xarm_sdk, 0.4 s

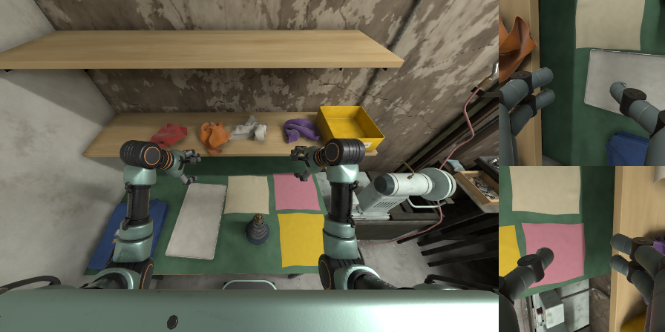R 535 -181 1192, 49 25 -83, 86 4 52, 55, tips 0 -37 145, 12 36 146, -12 36 146. L 524 214 1180, 45 -27 -85, -88 0 -47, 55, tips 0 37 145, 12 -36 146, -12 -35 146. Base. Head 0 52. Camera 129 0 1697, 62 0 -78, 0 -100 0
right.set_servo_cartesian([534.8, -181.0, 1191.6, 148.2, -11.0, 99.5])
right.set_gripper_position(374)
right.move_thumb(0.0, -36.8, 145.1)
right.move_index(11.5, 35.8, 146.4)
right.move_middle(-11.5, 35.7, 146.4)
left.set_servo_cartesian([524.4, 213.8, 1180.1, -150.9, -13.7, -97.7])
left.set_gripper_position(373)
left.move_thumb(0.0, 36.9, 145.1)
left.move_index(11.5, -35.9, 146.3)
left.move_middle(-11.5, -35.3, 146.2)
base.move(0.0, 0.0, 0.0)
head.move(0.1, 51.6)

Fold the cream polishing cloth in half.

right.set_servo_cartesian([544.2, -168.6, 1193.4, 148.9, -16.0, 94.0])
right.set_gripper_position(377)
right.move_thumb(0.0, -37.1, 145.1)
right.move_index(11.5, 36.1, 146.4)
right.move_middle(-11.5, 36.1, 146.4)
left.set_servo_cartesian([537.8, 204.9, 1192.3, -149.0, -15.6, -94.9])
left.set_gripper_position(376)
left.move_thumb(0.0, 37.2, 145.1)
left.move_index(11.5, -36.3, 146.4)
left.move_middle(-11.5, -35.7, 146.3)
base.move(-0.1, -0.1, 0.0)
